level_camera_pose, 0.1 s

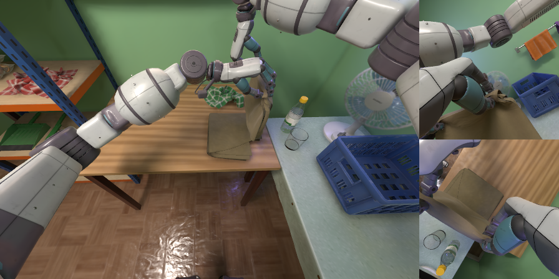R 190 299 623, 72 69 0, -69 72 0, 2, tips 22 39 154, 31 62 155, 6 61 154. L 191 301 442, 72 70 0, -70 72 0, 3, tips 21 -45 153, 33 -68 154, 7 -69 155. Base. Head 0 52. Camera 1384, 0 78 62, 100 0 0
R548575406572569500431572500002t500500500i500500500m500500500 L548575360572570500430572500003t500500500i500500500m500500500 B500500500 E500500

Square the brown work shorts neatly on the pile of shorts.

R555572406572569500431572500000t504543482i497474488m500489494 L555573360572569500431572500000t505464484i496521490m500514493
